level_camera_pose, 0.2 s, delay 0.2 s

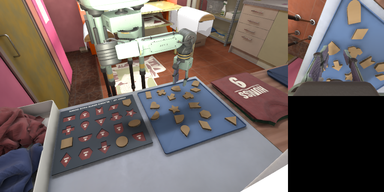R 181 492 696, -1 100 0, 75 1 -66, 44. Base. Camera 558, -3 65 76, 100 5 0
R545623424499600500575501434044 B500500500

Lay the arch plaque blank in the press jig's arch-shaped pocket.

R569625433500600500585499447044
